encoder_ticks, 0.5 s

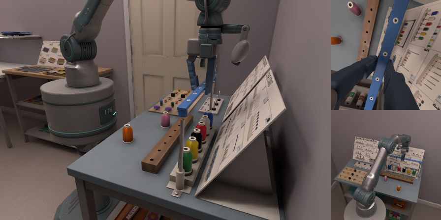R joints 19 42 72 0 66 76, 655 -219 224, 0 0 -100, 100 -9 0, 20. Torso joints 236. Base. Camera 716 -834 395, -27 89 -37, 95 30 1
2267,2521,2869,2047,2799,2913,20,236,0,0,2048

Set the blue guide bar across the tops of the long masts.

2268,2528,2876,2047,2785,2912,9,236,0,0,2048
